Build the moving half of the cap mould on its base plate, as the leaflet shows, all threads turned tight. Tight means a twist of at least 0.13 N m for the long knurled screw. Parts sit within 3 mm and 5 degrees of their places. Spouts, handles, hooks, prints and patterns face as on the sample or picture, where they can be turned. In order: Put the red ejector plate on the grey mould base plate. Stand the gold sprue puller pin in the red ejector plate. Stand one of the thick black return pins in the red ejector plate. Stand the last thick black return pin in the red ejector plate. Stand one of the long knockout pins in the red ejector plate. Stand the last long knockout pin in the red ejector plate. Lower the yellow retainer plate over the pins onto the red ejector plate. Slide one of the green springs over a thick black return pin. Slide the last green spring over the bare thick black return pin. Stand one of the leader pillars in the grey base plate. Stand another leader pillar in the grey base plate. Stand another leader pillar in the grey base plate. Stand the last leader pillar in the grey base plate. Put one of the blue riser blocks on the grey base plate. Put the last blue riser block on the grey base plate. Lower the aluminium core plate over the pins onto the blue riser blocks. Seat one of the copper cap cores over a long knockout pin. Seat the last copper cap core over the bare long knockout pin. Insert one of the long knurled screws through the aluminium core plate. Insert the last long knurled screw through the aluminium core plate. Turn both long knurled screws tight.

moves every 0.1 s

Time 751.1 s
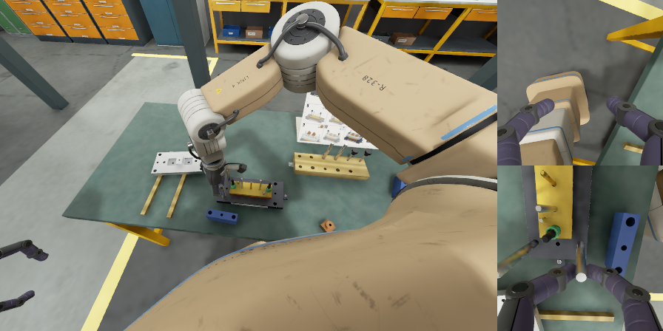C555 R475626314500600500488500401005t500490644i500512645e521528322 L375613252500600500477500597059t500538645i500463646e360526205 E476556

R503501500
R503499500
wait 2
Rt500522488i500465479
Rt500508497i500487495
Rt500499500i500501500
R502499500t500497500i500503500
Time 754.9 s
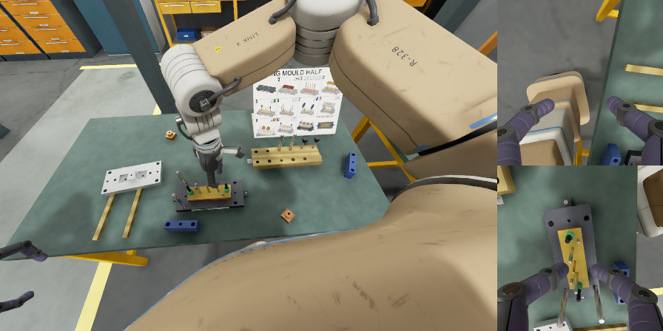C555 R474609313499600500488500401024t500479645i500519646e522516320 L374612252500600500477500597059t500538645i500463646e358526204 E476556

R496499498
hold
hold
hold
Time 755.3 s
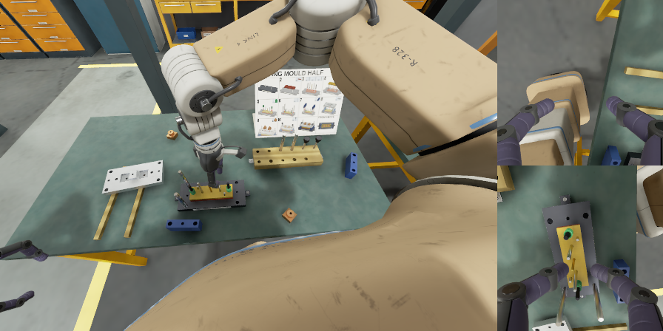C555 R476609314500600500488500401024t500479645i500519646e525516321 L375613252500600500477500597059t500538645i500463646e361526205 E476556

hold
hold
hold
hold
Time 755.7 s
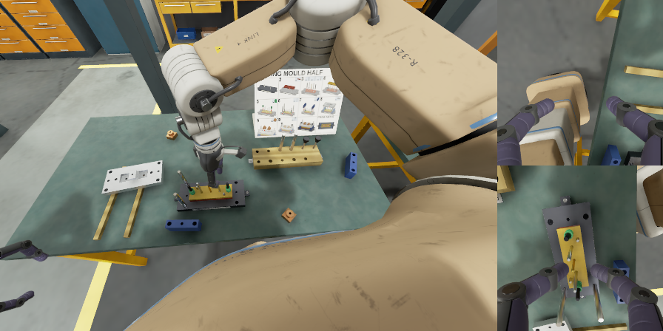C555 R476609313500600500488500401024t500479645i500519646e525516321 L375613252500600500477500597059t500538645i500463646e360526204 E476556

R509498506
R518498515
R528501524500499500500
R534504531
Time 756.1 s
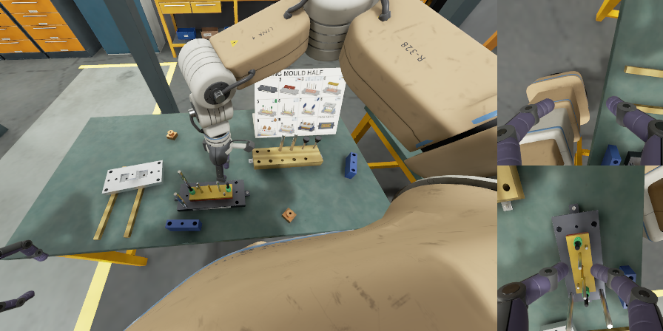C555 R482609320500600500489500401024t500479645i500520646e532516325 L375613252500600500477500597059t500538645i500463646e361526205 E476556

R537505534500499500500
R539504536
R539504536500499500500
R538504535e528499506
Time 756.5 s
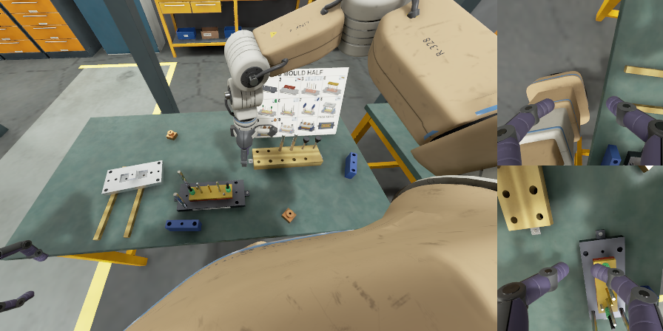C555 R498611335499600500490500401024t500479645i500520646e547517330 L375613252500600500477500597059t500538645i500463646e360526204 E476556

R539505535
R538504536501499500500
R539504536
R539504537500499500500
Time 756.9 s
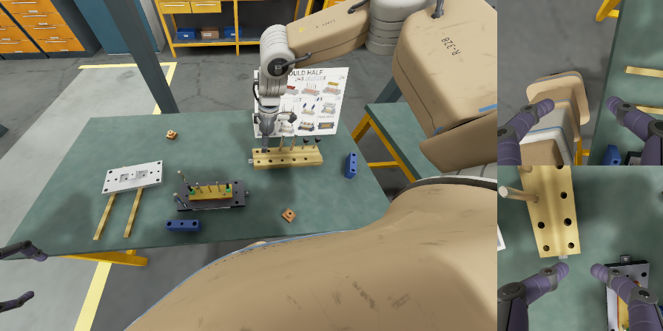C555 R515614351499600500491500400024t500479645i500520646e560518331 L374613252500600500477500597059t500538645i500463646e360526204 E476556

R537504534e518510502
R535504532501499500500e514512502
R530503528e509513502
R525502522e503512502
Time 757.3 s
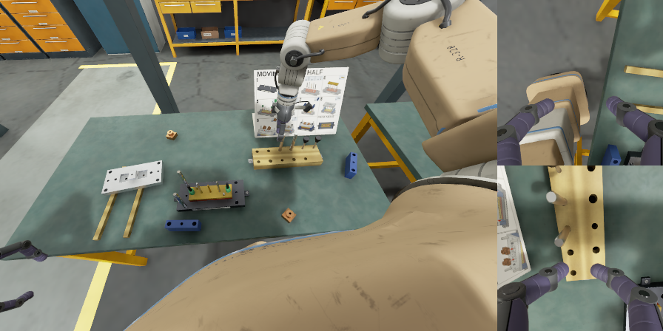C555 R530616365499600500493500400024t500479645i500520646e567522332 L374613252500600500477500597059t500538645i500463646e360526204 E476556

R518503515
R512503509
R506502503
hold
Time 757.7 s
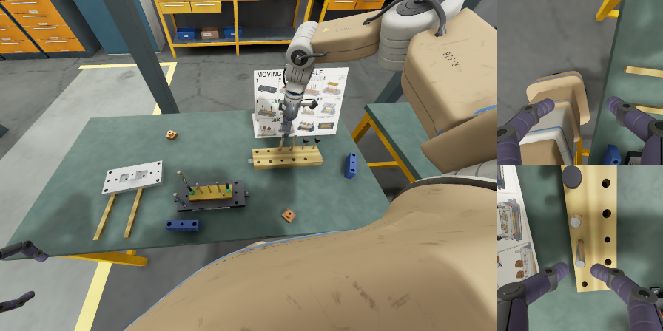C555 R535618370499600500493500400024t500479645i500520646e568524332 L374613252500600500477500597059t500538645i500463646e360526204 E476556

hold
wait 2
R500499499
hold
R500499498
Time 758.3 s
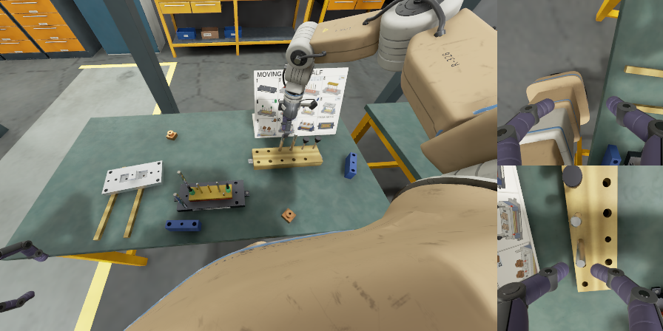C555 R535618370499600500492500400024t500479645i500520646e568525332 L374613252500600500477500597059t500538645i500463646e360526204 E476556

hold
hold
hold
R502505499500499500500
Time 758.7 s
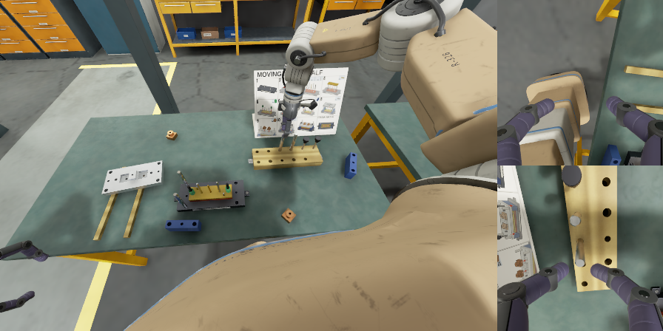C555 R535618370499600500493500400024t500479645i500520646e568525332 L374613252500600500477500597059t500538645i500463646e360526204 E476556

R502511499
R501511499
R501509499
R501508499500500500500
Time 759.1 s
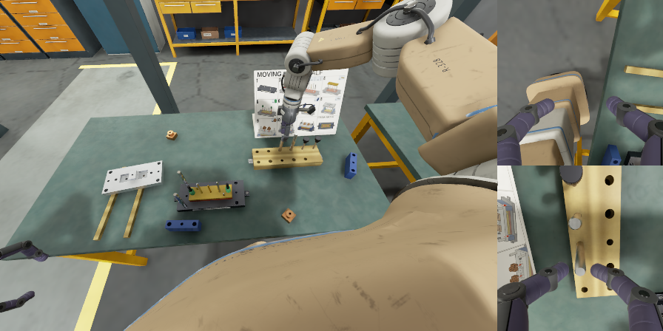C555 R535623370500600500493500400024t500479645i500520646e567528333 L374613252500600500477500597059t500538645i500463646e360526204 E476556

R501507499
hold
R501500499
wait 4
R502498499
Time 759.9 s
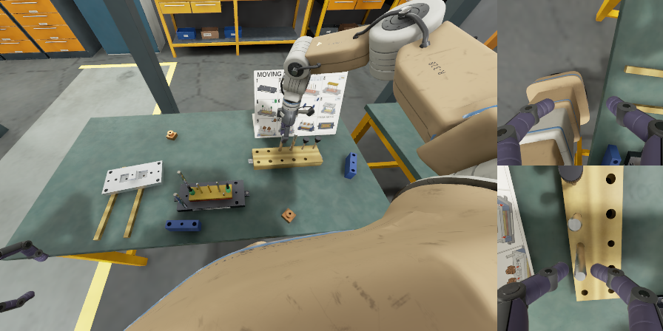C555 R535625370500600500493500400024t500479645i500520646e566529333 L374613252500600500477500597059t500538645i500463646e360526204 E476556

hold
hold
hold
Rt500504500i500495500
hold
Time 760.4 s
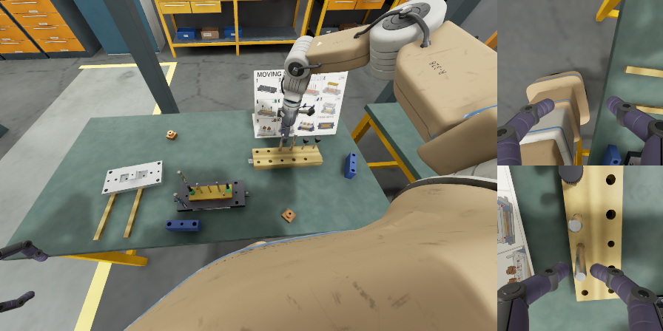C555 R535625370500600500493500400020t500481645i500518647e567529333 L374613252500600500477500597059t500538645i500463646e360526204 E476556

Rt500504501
Rt500504501i500495500
Rt500504500
Rt500502499i500497499
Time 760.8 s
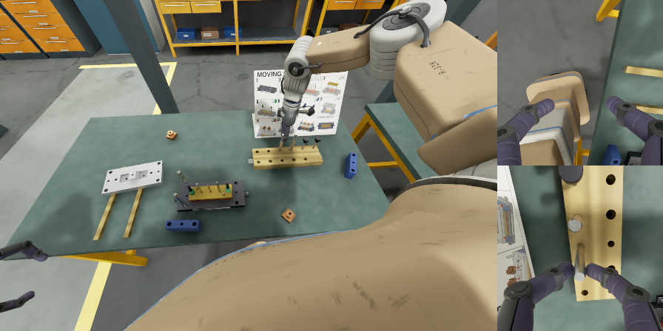C555 R535625370500600500493500400011t500485646i500513647e567529333 L374613252500600500477500597059t500538645i500463646e360526204 E476556

Rt500506497i500490496
Rt500511496i500484493
R501499499t500513495i500482492
hold
R501497498i500482492
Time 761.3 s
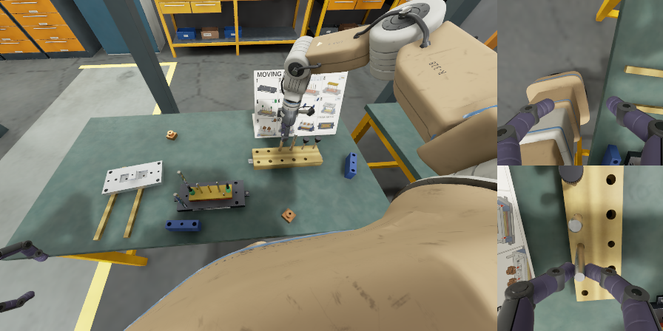C555 R535625370500600500493500400008t500487645i500511646e567529333 L374613252500600500477500597059t500538645i500463646e360526204 E476556

R501490498
R501481499
R500477498
R497476496
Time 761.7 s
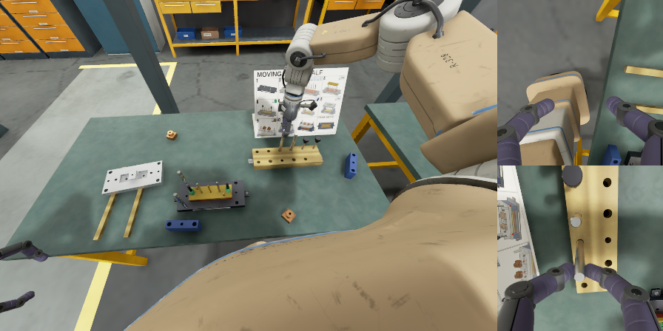C555 R535618370500600500493500400007t500487645i500511646e568525332 L374613252500600500477500597059t500538645i500463646e360526204 E476556

R486481486i500483493
R473487477
R465489471
R460489466t500510496i500484493
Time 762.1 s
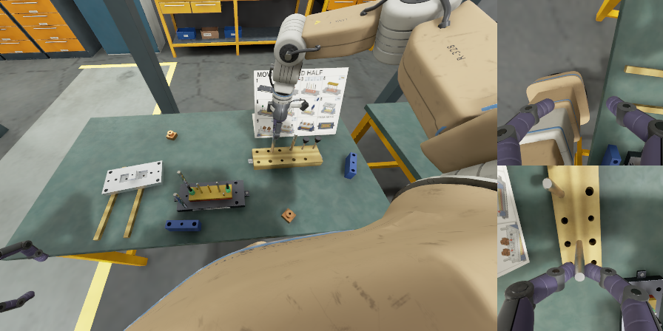C555 R522612360500600500493500400008t500487645i500511646e565522332 L374613252500600500477500597059t500538645i500463646e360526204 E476556

R459491464t500509496i500485493
R459494464i500486494
R461499465i500487494
R461502466
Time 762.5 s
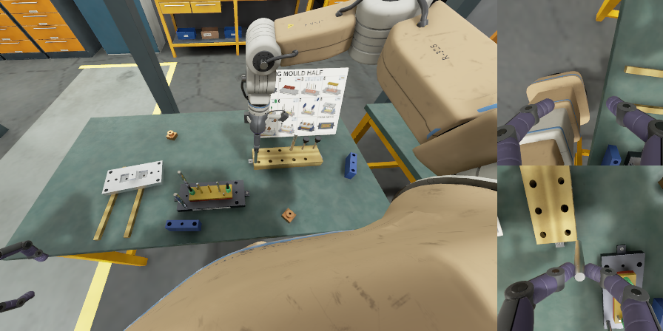C555 R503611345500600500493500400008t500487645i500511646e554521332 L374613252500600500477500597059t500538645i500463646e360526204 E476556

R462505466t500508497e464499493
R467506469e465498491
R473506473e471503492
R478506478e476506493
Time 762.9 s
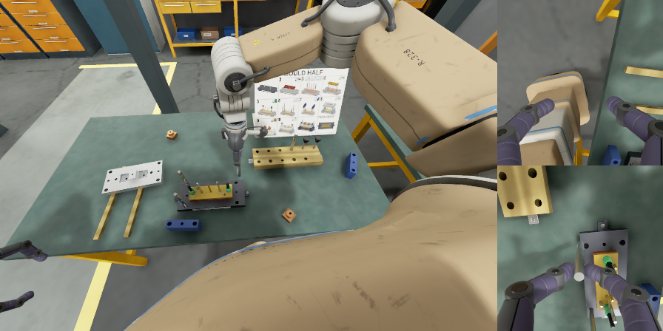C555 R489614333500600500493500400008t500487646i500511646e539521329 L375613252500600500477500597059t500538645i500463646e361526204 E476556

R488507487
R495508494
R499505497i500488495
hold
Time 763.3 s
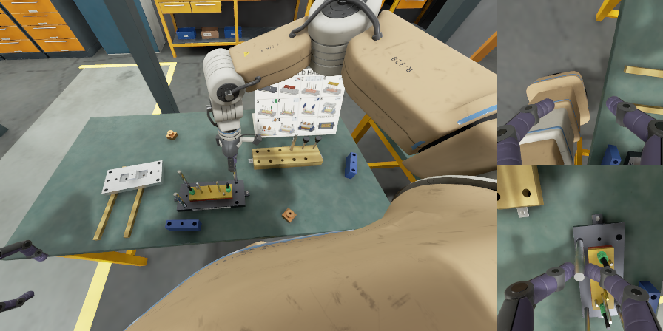C555 R486617330500600500493500400008t500487646i500511646e535524328 L375613252500600500477500597059t500538645i500463646e360526204 E476556

hold
hold
R502502500
R502506500
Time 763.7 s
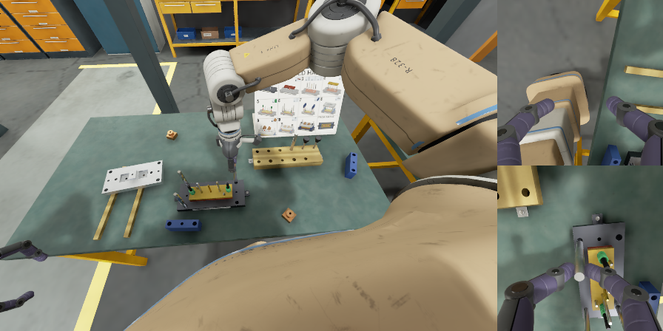C555 R486618330500600500493500400008t500487646i500511646e535524328 L375613252500600500477500597059t500538645i500463646e360526204 E476556

R501507499
R501506499
R501505499
R502504499
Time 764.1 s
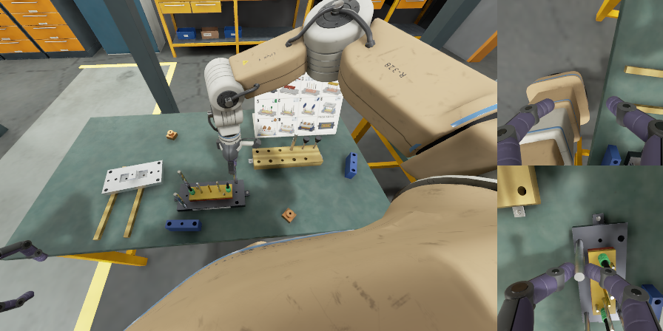C555 R486621330500600500493500400008t500487646i500511646e534527328 L375613252500600500477500597059t500538645i500463646e360526204 E476556

R502504500
R502503500
R501501499
hold
hold
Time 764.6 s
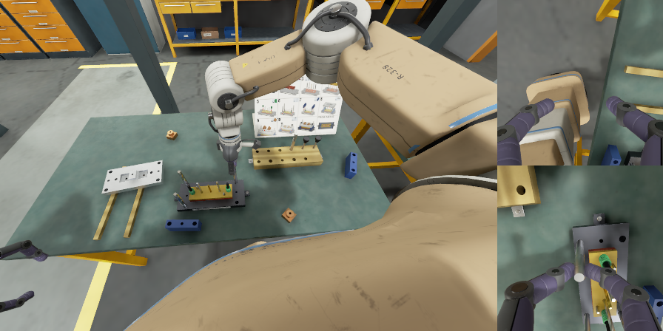C555 R486622330500600500493500400008t500487646i500511646e534528328 L375613252500600500477500597059t500538645i500463646e360526204 E476556

hold
R502504499t500516492i500477488
R503507499t500527485i500463475
R503509498t500531481i500457468
R503510499
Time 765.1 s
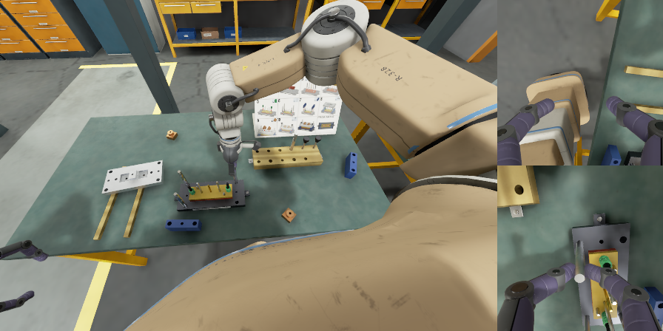C555 R486624330500600500493500400006t500488645i500511645e534529328 L375613252500600500477500597059t500538645i500463646e360526205 E476556

R502510499
R503509499
R503507499
hold
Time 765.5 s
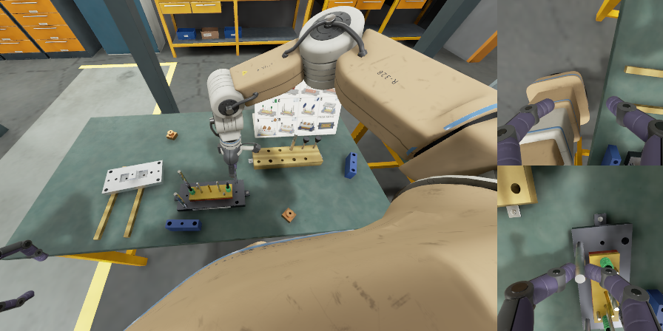C555 R486626331499600500493500400006t500488644i500511645e534530328 L375613252500600500477500597059t500538645i500463646e360526205 E476556

hold
R503502499
R502499499
hold
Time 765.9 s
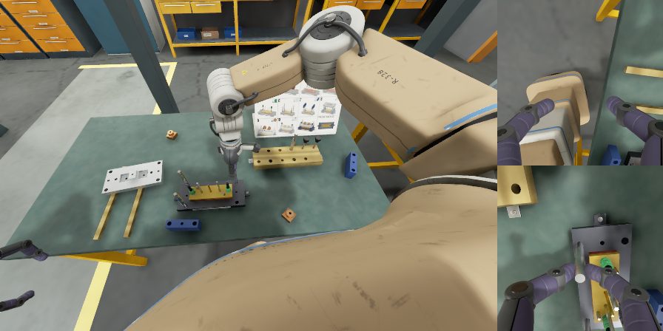C555 R486626330500600500493500400006t500488644i500511645e534530328 L375613252500600500477500597059t500538645i500463646e360526205 E476556

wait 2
Rt500516492i500475487
Rt500501500i500499500
R502499499t500498500i500502500
Rt500496500i500504500
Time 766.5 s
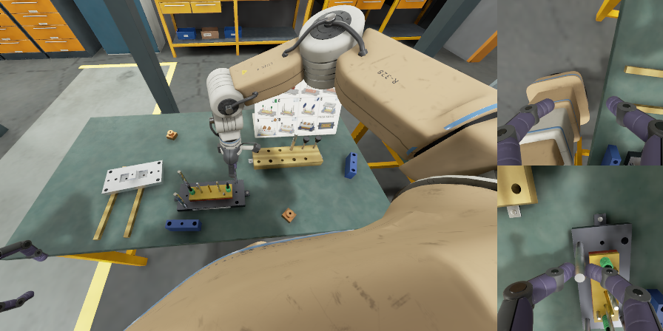C555 R486626330500600500493500400010t500486645i500513646e534530328 L375613252500600500477500597059t500538645i500463646e360526204 E476556

Rt500494500i500506500
Rt500493501i500508501
Rt500496501i500506501
Ri500503501
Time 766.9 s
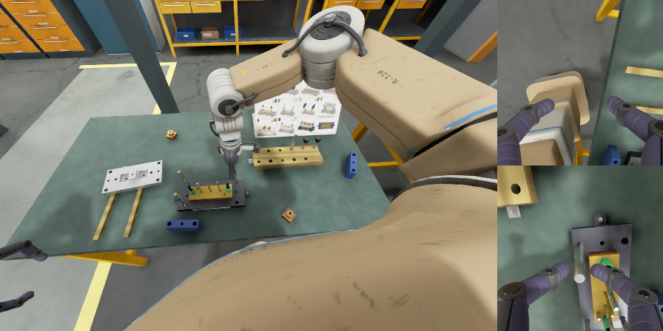C555 R486626330500600500493500400024t500479646i500520646e534530328 L375613252500600500477500597059t500538645i500463646e360526204 E476556

hold
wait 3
R502494499
R502486499
R502479500
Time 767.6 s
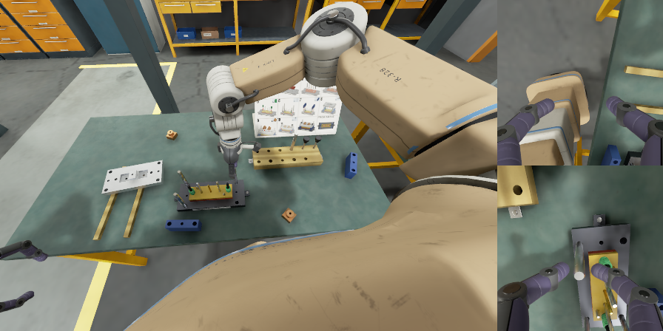C555 R486624330500600500493500400024t500479646i500520647e534528328 L375613252500600500477500597059t500538645i500463646e360526204 E476556

R501476500
R509481503
R521489512
R533495521
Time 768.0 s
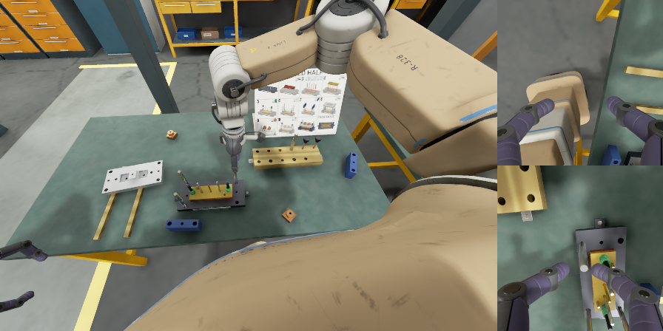C555 R490616333500600500493500400024t500479646i500520647e540523329 L375613252500600500477500597059t500538645i500463646e361526204 E476556

R541499526e532495508
R544500528
R544499528
R546499529
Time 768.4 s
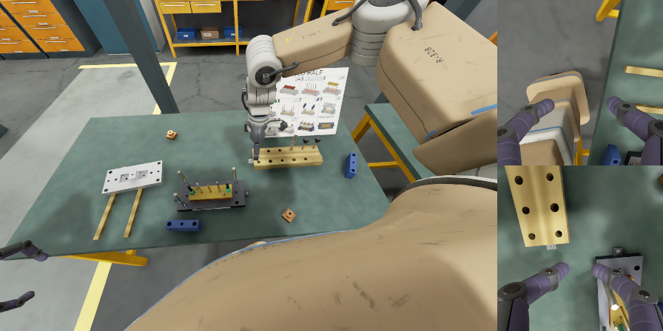C555 R508616345499600500493500400024t500479646i500520647e555522332 L375613252500600500477500597059t500538645i500463646e360526204 E476556

R545500528
R545500529
R544499528
R543499528
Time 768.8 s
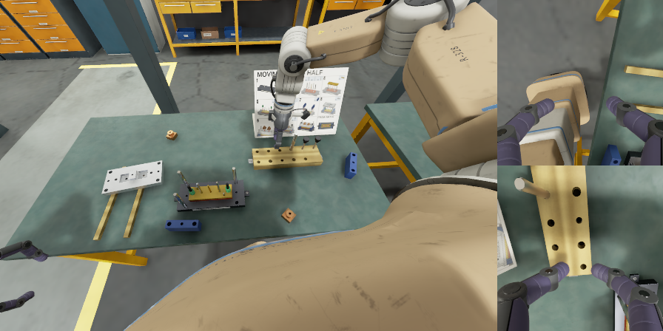C555 R527617357499600500493499400024t500479646i500520647e569522332 L374613252500600500477500597059t500538645i500463646e360526204 E476556

R543499528
R538499524
R532499519
R524502514
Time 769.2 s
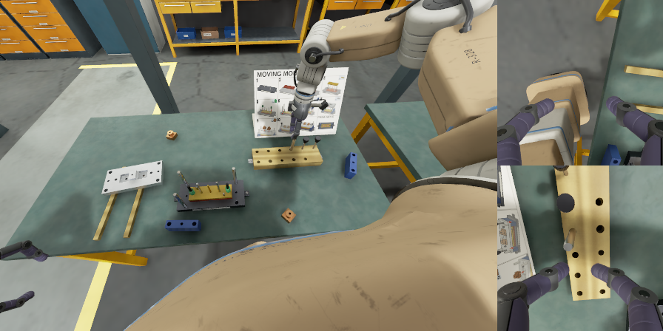C555 R544617368499600499493499400024t500479646i500520647e576523331 L374613252500600500477500597059t500538645i500463646e360526204 E476556

R515506508501501499500
R508510504
R502512501
R500513499e496515502
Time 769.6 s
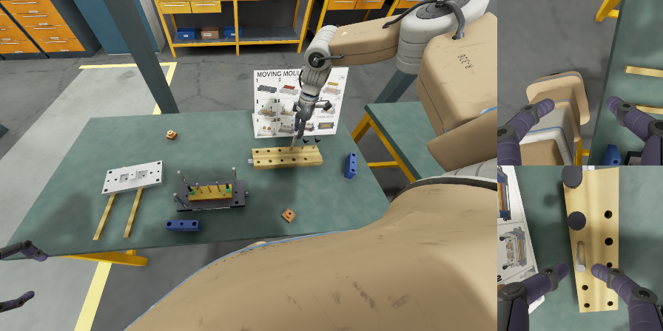C555 R548621371500600500493500400024t500479646i500520647e576526331 L374613252500600500477500597059t500538645i500463646e360526204 E476556

R501512499e498514502
R502508498e498510501
hold
R500500499
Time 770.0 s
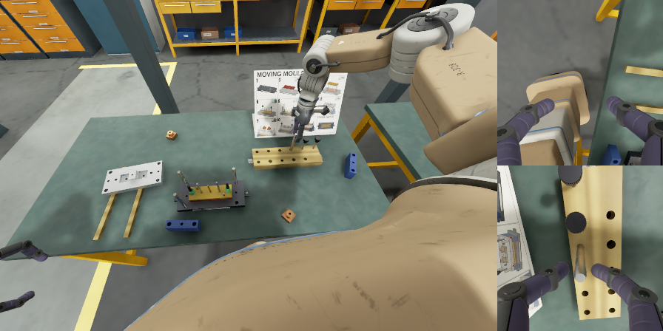C555 R548625371500600500493500400024t500479646i500520647e577530331 L374613252500600500477500597059t500538645i500463646e360526204 E476556

hold
hold
hold
Rt500505500i500494500
R501498498
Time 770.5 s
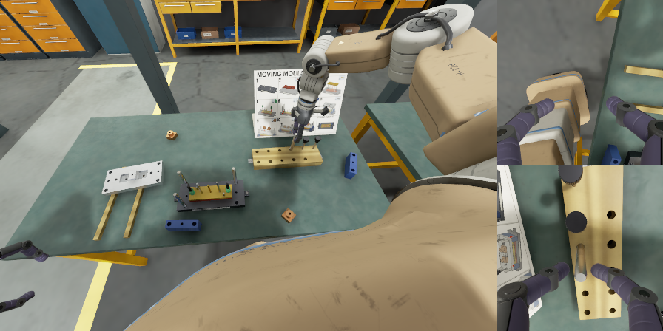C555 R548625371500600500493500400022t500480646i500519647e577530331 L374613252500600500477500597059t500538645i500463646e360526204 E476556

hold
Rt500505500i500495500
Rt500503499i500495498
Rt500503500i500497500
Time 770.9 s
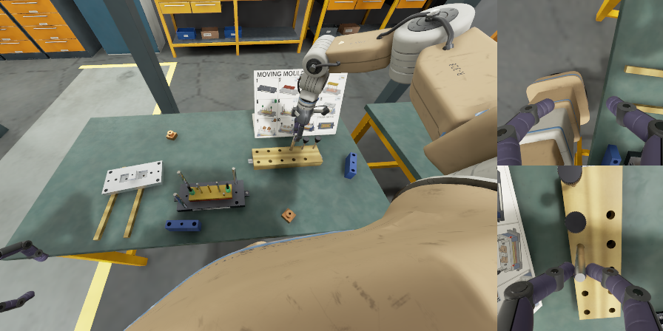C555 R548625371500600500493500400011t500486646i500514647e577530331 L374613252500600500477500597059t500538645i500463646e360526204 E476556

Rt500504498i500492497
Rt500509496i500486494
Rt500512495i500481491
Rt500510496i500484493
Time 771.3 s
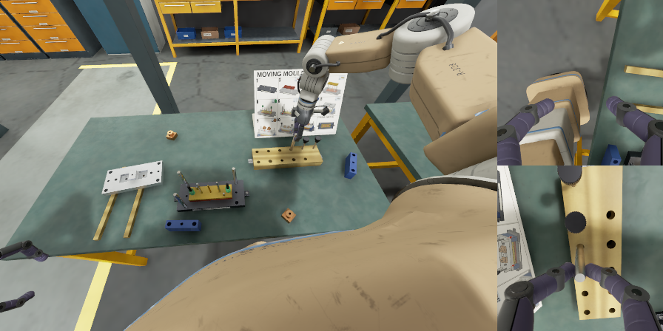C555 R548625371500600500493500400008t500487645i500512646e577530331 L374613252500600500477500597059t500538645i500463646e360526204 E476556

R501497499t500511495i500483492
R501489499
R500480499i500483493
R500476498
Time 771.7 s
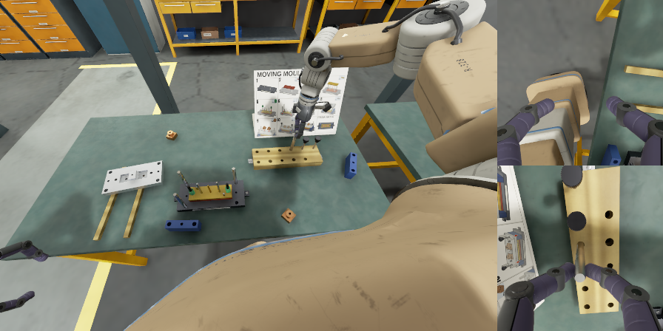C555 R548620371500600500493500400008t500487645i500512646e578528331 L374613252500600500477500597059t500538645i500463646e360526204 E476556

R498475496
R489477486
R478481475t500510496i500484493
R470488467t500509496
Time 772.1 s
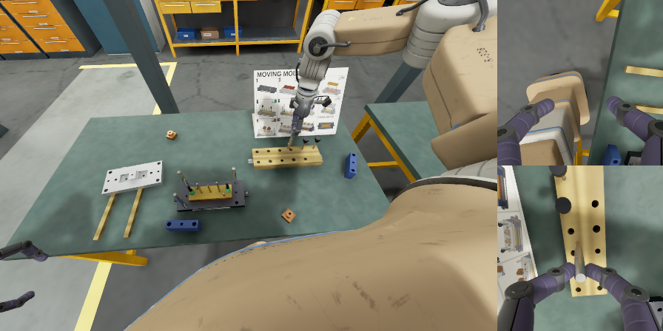C555 R541612364500600501493501400008t500488645i500512646e579523330 L374613252500600500477500597059t500538645i500463646e360526204 E476556

R465493461i500485493e487491501
R463497459t500509497e481490502
R463498459i500486494e477495503
R463499460e474498503
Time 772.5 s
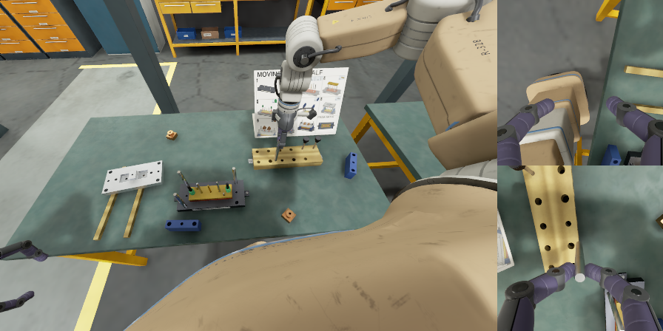C555 R525611347501600501493501400008t500487646i500512646e573519331 L374613252500600500477500597059t500538645i500463646e360526204 E476556

R463501459t500508496
R463501459t500508497i500488495
R465501461t500507497i500489495e465498500
R465501461e459494496
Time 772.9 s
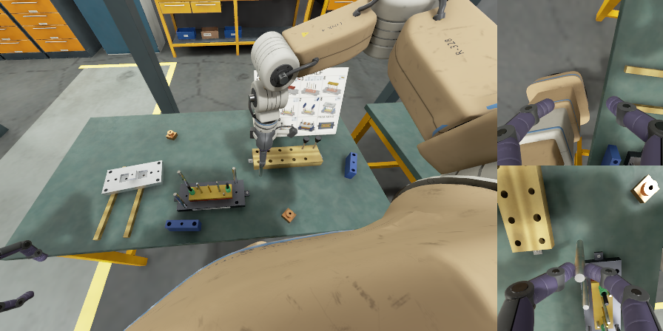C555 R508612330501600501493501400008t500487646i500512646e558519332 L374613252500600500477500597059t500538645i500463646e360526204 E476556

R465501461e458497494
R466502462e458504492
R468503465e460506490
R474504470e468506491
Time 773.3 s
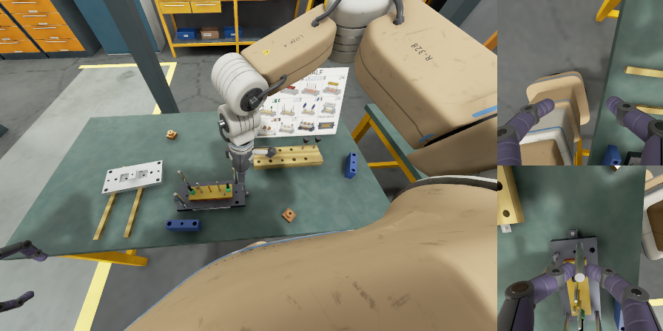C555 R493613314501600500493501400008t500487646i500512646e540519329 L375613252500600500477500597059t500538645i500463646e360526204 E476556

R480505476e475506492
R489507486
R496508493
R499505497t500508497i500488495
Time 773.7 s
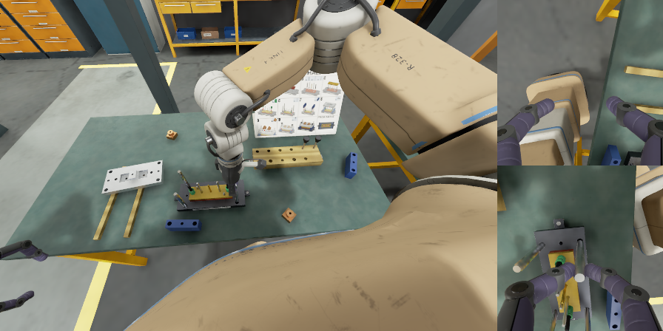C555 R488617309501600500493500400008t500487646i500512646e532522326 L375613252500600500477500597059t500538645i500463646e360526205 E476556

hold
hold
hold
R502502499
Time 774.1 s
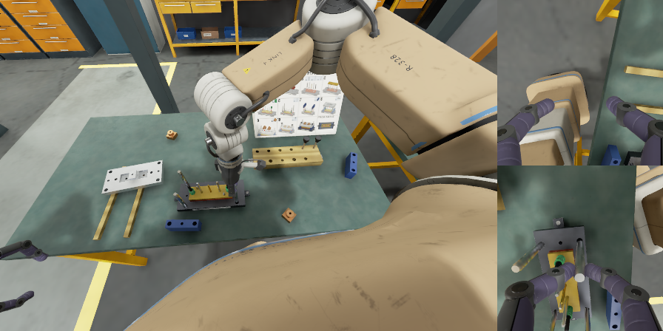C555 R488617309500600500493500400008t500487646i500512646e532522326 L375613252500600500477500597059t500538645i500463646e360526204 E476556

R502506499
R502508499
R502507499
R502505499
